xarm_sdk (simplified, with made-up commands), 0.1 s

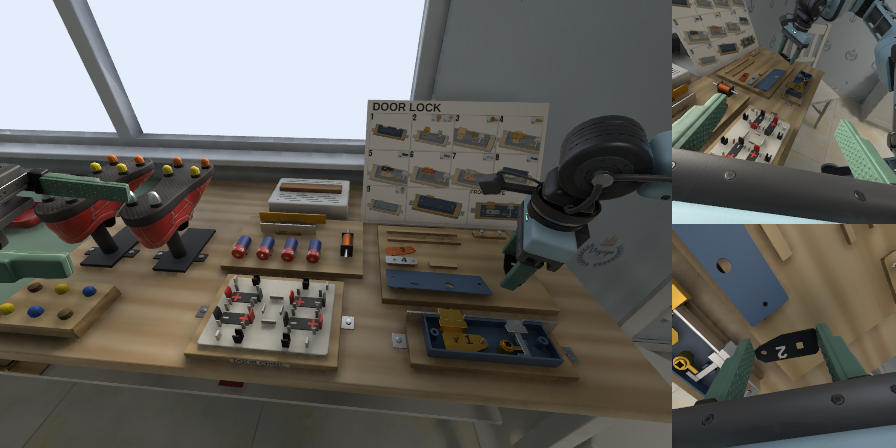R 485 -371 84, 19 -7 -98, 76 -62 19, 63. L 495 168 250, 1 -96 -26, -100 -1 1, 110. Base. Camera 242 -19 398, 79 -18 -59, -22 -98 0
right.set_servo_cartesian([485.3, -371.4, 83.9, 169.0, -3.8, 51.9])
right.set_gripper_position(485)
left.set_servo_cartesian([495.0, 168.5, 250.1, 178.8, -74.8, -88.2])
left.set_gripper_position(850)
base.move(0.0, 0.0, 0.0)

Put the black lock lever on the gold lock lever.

right.set_servo_cartesian([471.6, -350.0, 85.9, 163.2, -0.8, 72.4])
right.set_gripper_position(408)
left.set_servo_cartesian([495.1, 168.3, 250.0, 178.8, -74.7, -88.2])
base.move(-0.1, -0.1, 0.0)
